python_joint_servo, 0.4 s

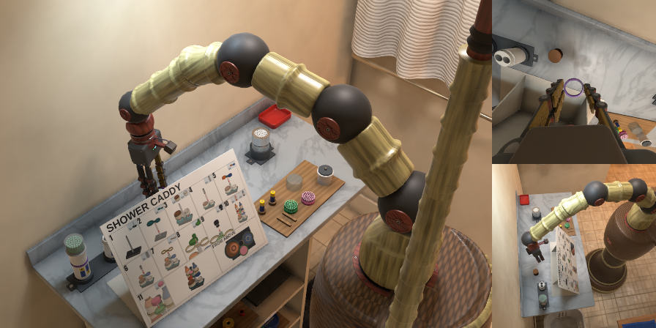R joints 5 49 20 64 -2 53 -9, 722 -68 147, -12 -2 -99, 9 -100 1, 44. Torso joints 412. Base. Camera -72 898 1370, 35 -65 -68, -88 -48 1
arm.servo_j([0.089, 0.854, 0.352, 1.123, -0.034, 0.927, -0.158])
arm.gripper.move(0.044)
torso.move(0.412)
base.move(0.000, 0.000, 0.000)

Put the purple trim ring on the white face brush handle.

arm.servo_j([-0.047, 0.921, 0.331, 1.044, -0.020, 0.903, -0.224])
arm.gripper.move(0.043)
